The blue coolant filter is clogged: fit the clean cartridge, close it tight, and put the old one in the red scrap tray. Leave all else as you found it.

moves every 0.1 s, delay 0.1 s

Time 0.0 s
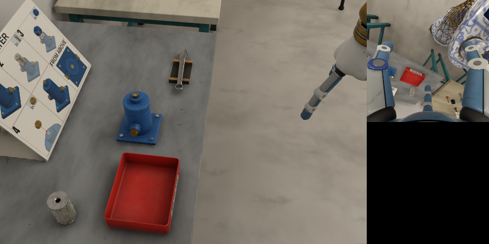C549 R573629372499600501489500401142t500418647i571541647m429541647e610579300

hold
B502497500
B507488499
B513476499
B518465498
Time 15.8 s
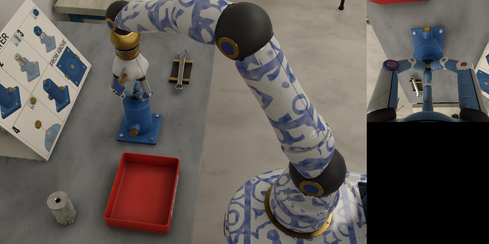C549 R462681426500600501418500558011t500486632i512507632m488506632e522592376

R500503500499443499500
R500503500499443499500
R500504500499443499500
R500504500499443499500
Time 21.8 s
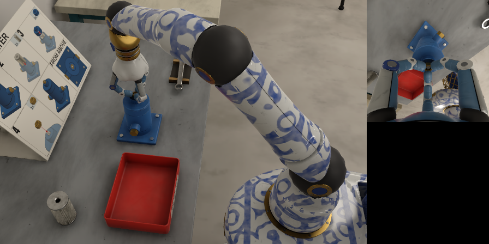C549 R462681426500600500599500513012t500487632i513508632m489506632e513596365

R500500501499444499500
R500500501499444500500
R500500500499444500500
R499500500499443500500
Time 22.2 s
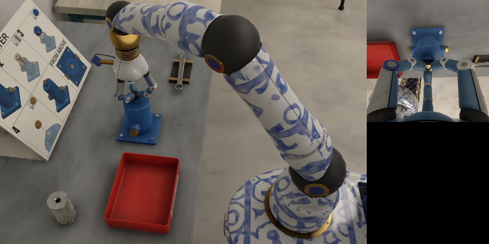C549 R462681426500600500563500578011t500487632i513508632m488506632e516594370

R499501500499443499500
R499501500499444499500
R499501500499444500500
R499501500499444500500
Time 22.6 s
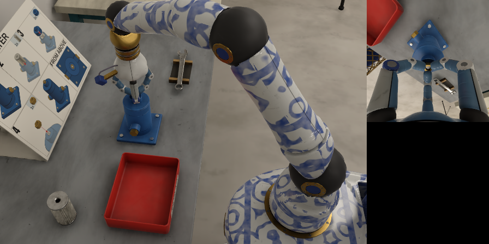C549 R462681426500600500470500595011t500486632i512507632m488506632e520592374

R499501500499444499500
R499501500499443499500
R499501500499443499500
R500501500499444499500
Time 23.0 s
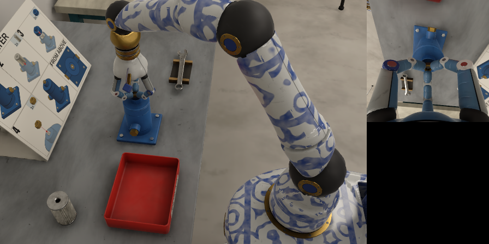C549 R462681426500600500408500538011t500486632i513507632m488506632e523592378

R500501500499444499500
R500502500499444499500
R500502500499444499500
R500502500499444499500
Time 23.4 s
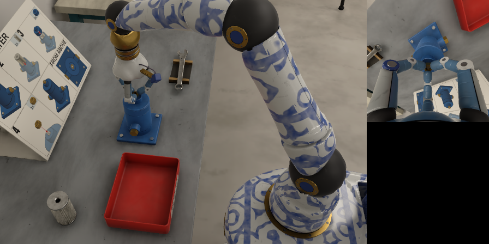C549 R462681426500600500411500454011t500486632i513507632m488506632e525592381

R500502500499444499500
R500502500499443499500
R500502500499443499500
R501502500499444499500
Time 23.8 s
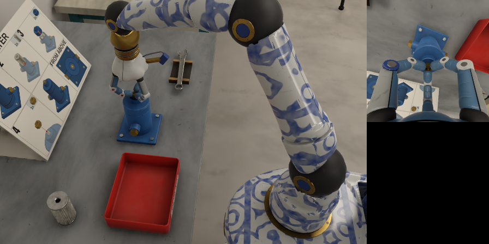C549 R462681426500600500479500402011t500486632i513507632m488506632e528592385

R501502500499448499500t500505497i493496496m508495495
R501502501499468499500t500502499i497499499m503498499
Rt500499500i501500500m499500500
R501503501500499500500t500498500i501500500m499501500
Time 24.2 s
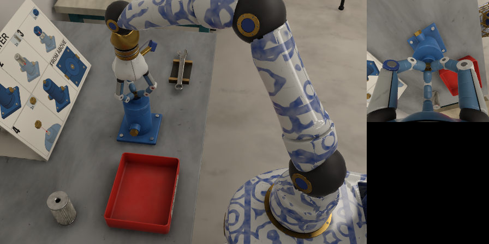C549 R462680426500600500539500408012t500486632i513508632m488506633e530592389

Rt500497500i502501499m499501499
R500501500t500497500i502501500m499501500
Rt500496500i504502500m497502500
Ri503501500m497502500
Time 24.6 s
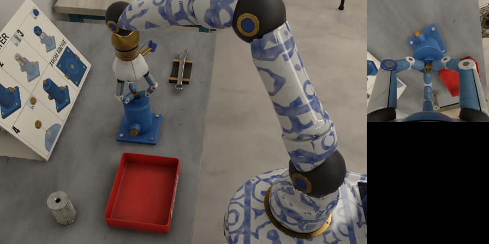C549 R462681426500600500539500408018t500483632i515509632m486508632e530593389

Ri501501500
hold
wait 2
R500500500500524500500
R500500500501548501500i501500500
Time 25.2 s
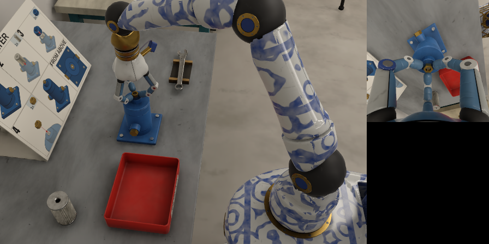C549 R462681426500600500538500408023t500481632i517510632m483509632e530593389

R500500500501556501500
R501499500501556501500
R500499500501556501500
R500499500500557501500
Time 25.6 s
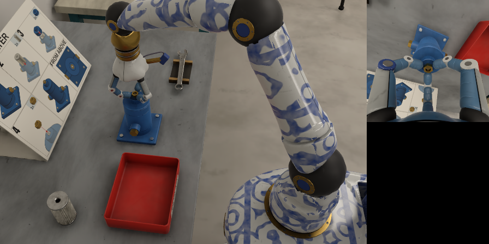C549 R462681426500600500461500408023t500480632i518510632m483510632e528592385

R500499500500557500500
R500500500501556500500
R500500500501556501500
R500499500501556501500
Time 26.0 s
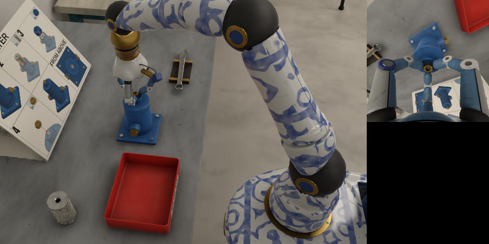C549 R462681426500600500404500471023t500480632i518510632m483510632e525592381

R500499500501556500500
R500500500501556501500
R500500500501556501500
R501499500500556501500
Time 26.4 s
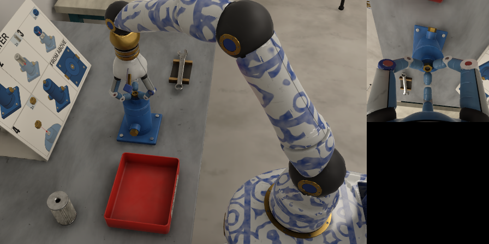C549 R462681426500600500416500555023t500480632i518510632m483510632e522592377

R500500500500556501500
R500500500501556500500
R500500499501556500500
R500500499501557501500e491503488
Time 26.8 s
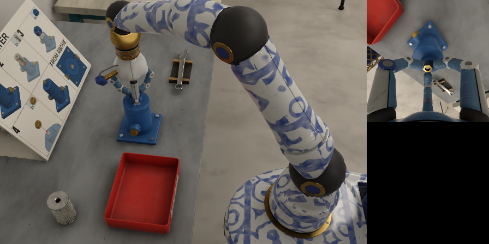C549 R462681426500600500488500599023t500480632i518510632m483510632e519593374

R500499500501557501500
R500499500501556501500
R500500500501556500500
R500500500500556500500
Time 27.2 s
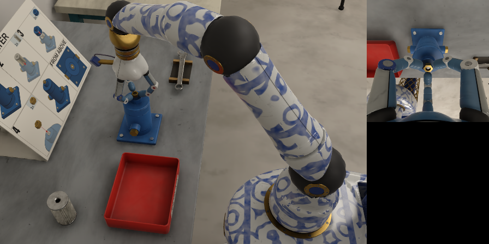C549 R462681426500600500569500573023t500480632i518510632m483510632e516594369

R500500499501556501500
R500500499501552501500t500502500i498499500m502499500
R500499500500532500500t500505500i496498500m504498500
hold
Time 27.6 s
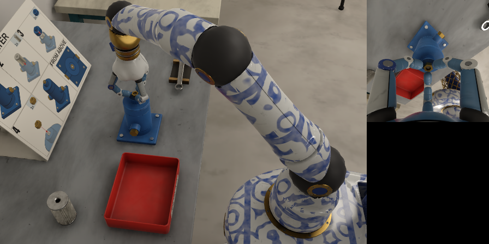C549 R462681426500600500600500506023t500480632i518510632m483510632e512596365

R500500500500501500500i496498500m504498500
Rt500503500i496498500m504498500
Rt500503501i500500501m504498500
Rt500499500i499499499m501499499
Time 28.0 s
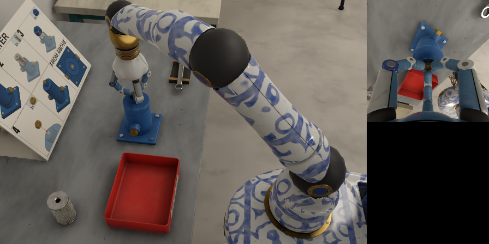C549 R462681426500600500599500487014t500486632i514508633m488507633e512596364

Rt500501498i495497496m505497496
R500501500500496500500t500505496i490495493m508495493
R500501500500476500500t500505497i492496495m507496495
R500500500500454499500t500504498
R500500500499445499500t500504497i492495495m508496495
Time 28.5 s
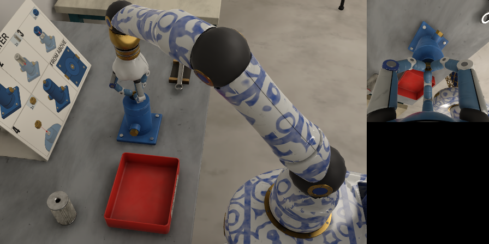C549 R462681426500600500600500495012t500486631i513507632m488507632e512596365

R500500501499444500500t500505497i491495494m509495494
R500500501499444500500t500506496i490494493m510494493
R500500500499444499500
R499501500499444499500
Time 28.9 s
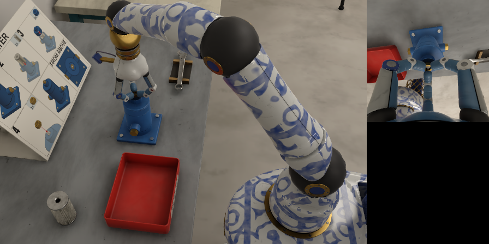C549 R462681426500600500571500571012t500486631i513507632m488507632e516594369

R499501500499444500500
R499501500499443500500
R499501500499443499500
R499501500499444499500
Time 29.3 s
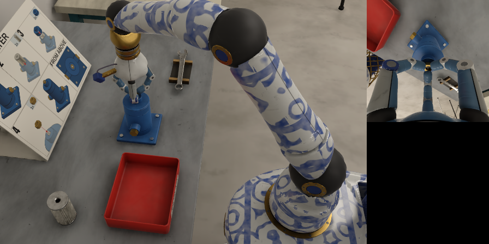C549 R462681426500600500480500598012t500486631i513507632m488507632e520592373

R499501500499444500500
R499501500499444499500
R500501500499444499500
R500501500499444499500
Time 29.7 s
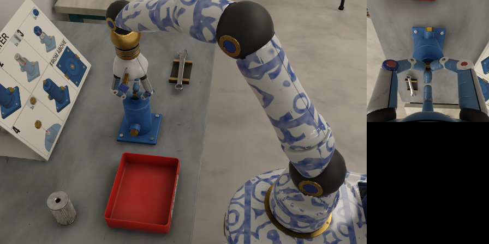C549 R462681426500600500412500548012t500486631i513507632m488506632e523592377

R500502500499444499500
R500502500499444499500
R500502500499443499500
R500502500499443499500
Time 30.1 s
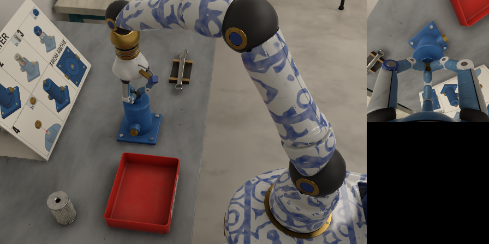C549 R462680426500600500407500464012t500486631i513507632m489506632e525592381

R500502500499444499500
R500502500499444499500
R501502500499444499500
R501502500499444499500
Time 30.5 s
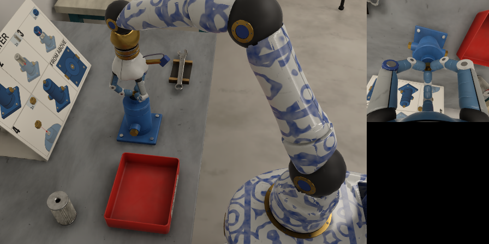C549 R462680426500600500468500405012t500486631i513507632m489506632e528592385

R501502501499448499500t500505497i492497495m507496495
R501502501500468499500t500502499i497499498m503498498
R500503501500489500500t500499500i501500500m499500500
Rt500498500
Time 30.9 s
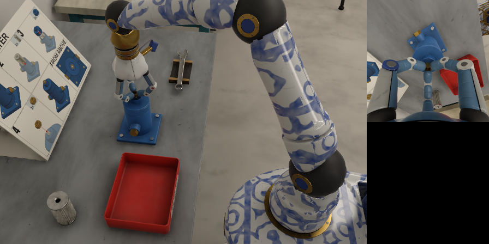C549 R462680426500600500538500407012t500486631i513507632m488507632e530592388

Rt500497500i502500500m498501500
Rt500497500i502501500m498501500
R501500500t500497500i503501500m498502500
Ri502501500m498502500
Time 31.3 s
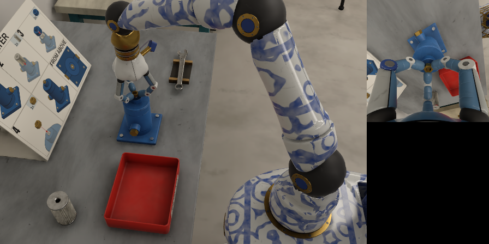C549 R462681426500600500539500408017t500483631i515508632m486508632e530593388

R500500500m498501500
Rt500499501i500501500m498501500
hold
Rt500499501
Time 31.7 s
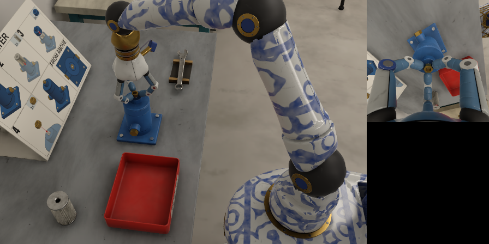C549 R462681426500600500539500408022t500481632i517509632m484509632e530592388

Ri500501501
Rm499500501
hold
R500500500500504500500
R500500500500524500500
R500499500501546500500
R500499500501555501500
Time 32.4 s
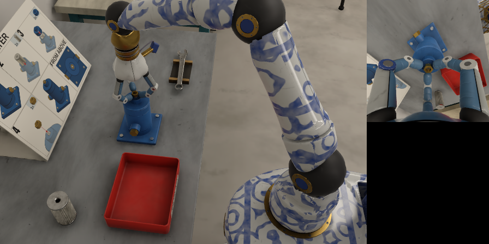C549 R462681426500600500523500403023t500480632i517510633m483510633e529592388

R500499500501556501500
R501499500501556501500
R500500500501556501500
R500500500500557501500
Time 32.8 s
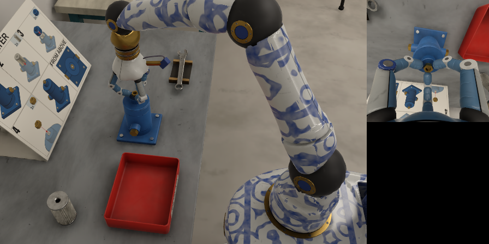C549 R462681426500600500442500419023t500480632i517510633m482510633e527592383

R500500500500557500500
R500500499501556500500
R500499500501556501500
R500499500501556501500
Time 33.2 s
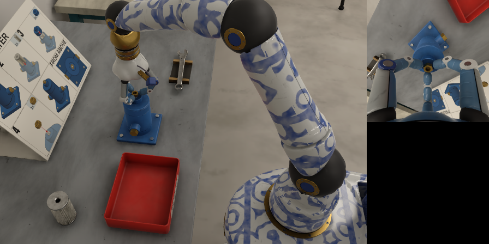C549 R462681426500600500402500482023t500480632i517510633m482510633e524592380

R500500500500556501500
R500500500500556501500
R500499500501556500500
R500499500501556500500
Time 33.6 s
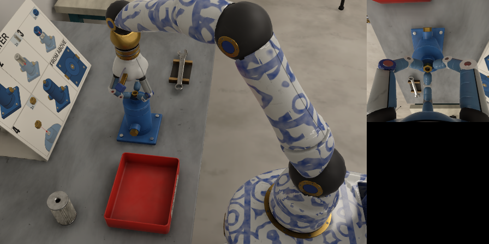C549 R462681426500600499430500572023t500480632i517510633m482510633e522592376

R500500500501557501500
R501500500501557501500
R501500499501556500500
R500500499500556500500
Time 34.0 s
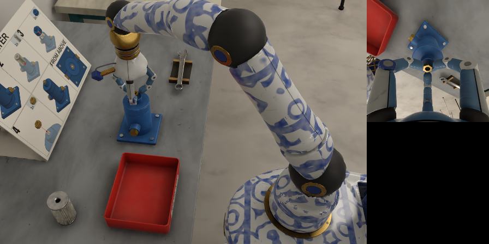C549 R462681426500600500511500599023t500480632i517510633m482510633e519593372

R500499500501556501500
R500499501501556501500
R500500500501556500500
R500500500501556500500
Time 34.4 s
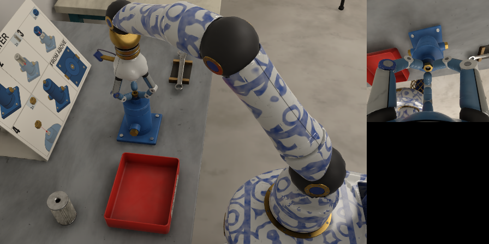C549 R462681426500600500583500556023t500480632i517510633m482510633e515594368

R500499499501552501500t500503501i497498500m503499500
R500500499500532500500t500505501i496497500m505498500
R500500500500511500500t500505500i496497500
Rt500505500i495497500m505497500
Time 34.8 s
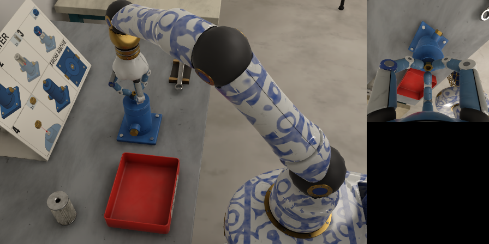C549 R462681426500600500599500489019t500483633i515509633m484509633e512596365

Rt500505500i500500499m505497500
Rt500499499m502498499
Rt500502497i495497496m504498496
Rt500505495i490494494m507496494
hold
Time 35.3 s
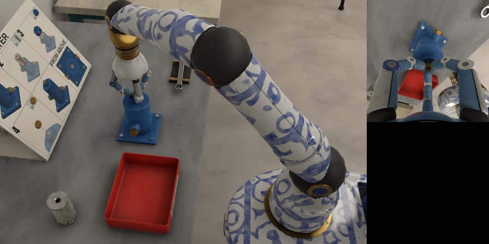C549 R462681426500600500599500487013t500485632i513508632m488507633e512596365

hold
R500500500500496500500
R500500500500476500500
R500500500500455499500i493495495
R500500500499447499500i492495495m508496495
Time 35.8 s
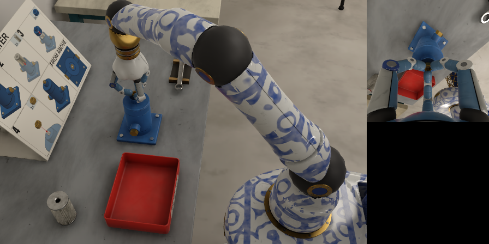C549 R462681426500600500600500503012t500486632i512508632m488507632e513595366

R500500500499445499500t500506497i491494495m509495494
R499500500499445500500t500507496i490493493m510495493
R499500500499445500500
R499500500499445499500
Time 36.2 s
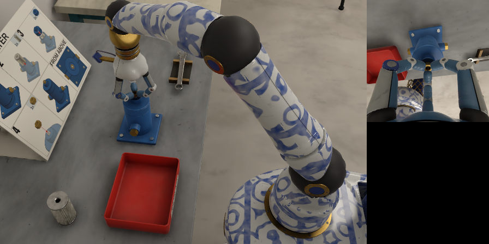C549 R462681426500600500565500576011t500486632i512507632m488507632e517594370

R499500500499445499500
R499500500499445500500
R500501500499445500500
R500501500499445499500
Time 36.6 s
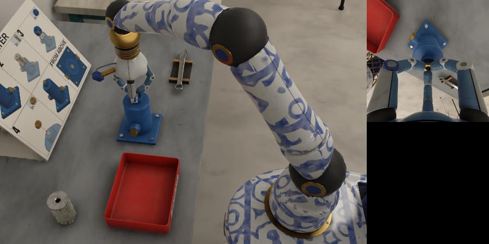C549 R462680426500600500496500600011t500486632i512507632m488507632e520592374

R499501500499445499500
R499501500499445499500
R500501500499445499500
R500501500499445499500
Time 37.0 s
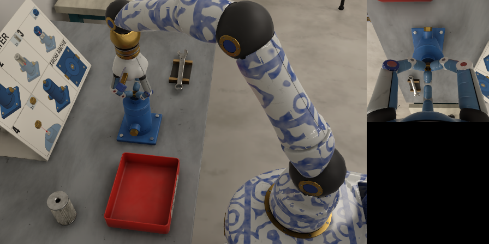C549 R462680426500600500416500554011t500486632i512507632m488507632e523592377

R500501500499445499500
R500501500499445499500
R500501500499445499500
R500501500499445499500
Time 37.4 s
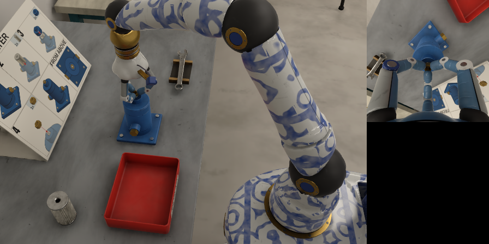C549 R462680426500600500402500482011t500486632i512507632m489507632e525592381

R500501500499445499500
R500501500499445499500
R500501500499445499500
R500501500499445499500
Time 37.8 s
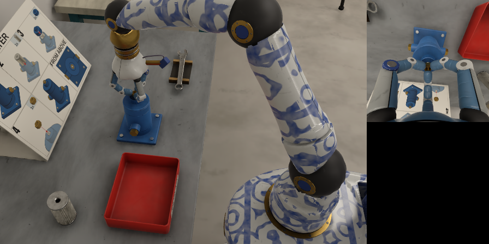C549 R462680426500600500458500409011t500486632i512507632m489507632e528592385

R500501500499445499500
R500502501499445499500
R500501500499449500500
R501499501499468500500
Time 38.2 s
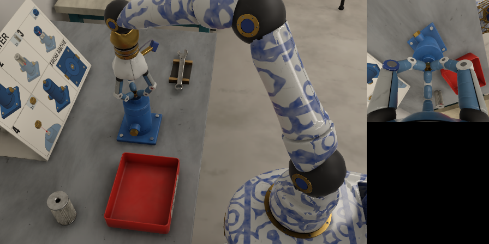C549 R462680426501600500541500409011t500486632i512507632m489507632e530593389

R501495501
R500490500m510494492
R500486500t500506496i492494494m508495493
R500487500t500505497i493495496m507495495
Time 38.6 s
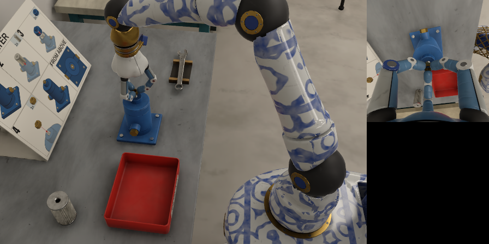C549 R462677426500600500565500424011t500486632i512507632m489507632e532592390

R500491500
R500495500
Ri493496495
hold
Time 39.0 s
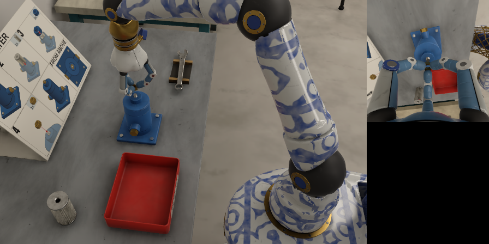C549 R462673426500600500565500424011t500486632i512506633m489506632e532592389

hold
R502500505500503500500
R504500511500506500500
R506501521500511500500
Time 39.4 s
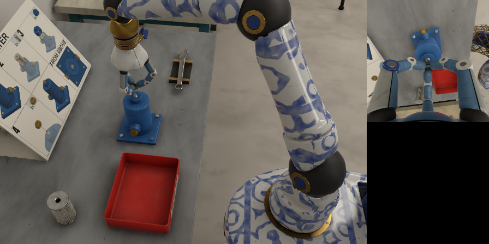C549 R462673427500600500563500423011t500486632i512506633m489506632e532592389

R509501532501518500500
R513502543501524500500
R516503550501528500500i492496495
R516507551501529500500t500506496i491495494m508495494
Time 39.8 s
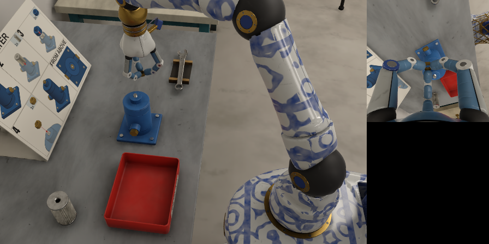C549 R467674444500600500536500407011t500486632i512506633m489506632e531595394

R514514546501526501500t500507496i490495493m509494493
R509530532501518501500t500507495i490494492m510494492
R505545519501510500500
R502556508501504500500
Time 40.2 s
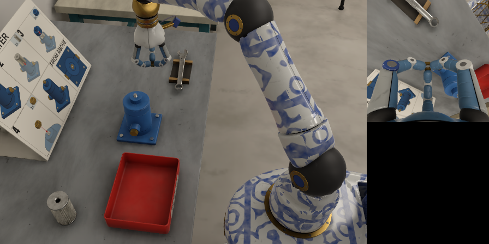C549 R473684461500600499503499400011t500486632i512506633m489506632e529604404

R501560502
R500553499
R499543498
R500530499
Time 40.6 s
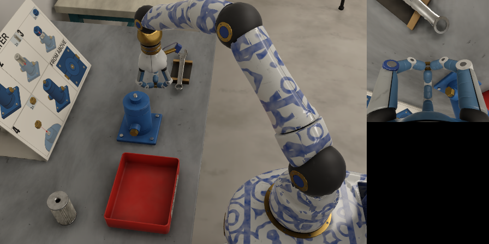C549 R473708463500600500500500400011t500486632i512506633m489506632e526612409

R500519500
R500513499t500506496i491496493m508495494
R500509499t500504498i494497496m505496497
Rt500501499i498499499m502499499
